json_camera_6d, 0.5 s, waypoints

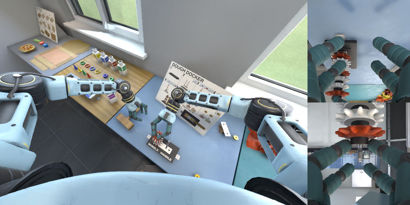R 17 159 535, -49 87 3, 82 47 -32, 18, tips 18 -16 131, 19 18 131, -19 14 130, -19 -14 130. L -76 78 651, 35 70 62, 56 -69 46, 35, tips 18 25 132, 19 -26 131, -19 -26 131, -19 26 131. Base. Camera 703, 0 -56 -83
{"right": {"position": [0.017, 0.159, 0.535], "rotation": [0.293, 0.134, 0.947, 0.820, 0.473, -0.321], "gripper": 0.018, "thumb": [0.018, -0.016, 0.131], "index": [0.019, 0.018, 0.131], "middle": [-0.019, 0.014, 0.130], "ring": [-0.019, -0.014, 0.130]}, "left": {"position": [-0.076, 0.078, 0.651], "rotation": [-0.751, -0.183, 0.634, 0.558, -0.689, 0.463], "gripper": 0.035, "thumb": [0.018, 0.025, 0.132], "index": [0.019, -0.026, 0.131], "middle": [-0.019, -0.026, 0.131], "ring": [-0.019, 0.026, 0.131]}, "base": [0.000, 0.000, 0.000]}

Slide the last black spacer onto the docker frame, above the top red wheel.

{"right": {"position": [0.017, 0.159, 0.536], "rotation": [0.294, 0.133, 0.946, 0.820, 0.474, -0.321], "gripper": 0.028, "thumb": [0.018, -0.022, 0.131], "index": [0.019, 0.024, 0.131], "middle": [-0.019, 0.021, 0.130], "ring": [-0.019, -0.020, 0.130]}, "left": {"position": [-0.076, 0.078, 0.651], "rotation": [-0.752, -0.184, 0.634, 0.558, -0.688, 0.463], "gripper": 0.035, "thumb": [0.018, 0.025, 0.132], "index": [0.019, -0.027, 0.131], "middle": [-0.019, -0.026, 0.131], "ring": [-0.019, 0.026, 0.131]}, "base": [0.000, 0.000, 0.000]}
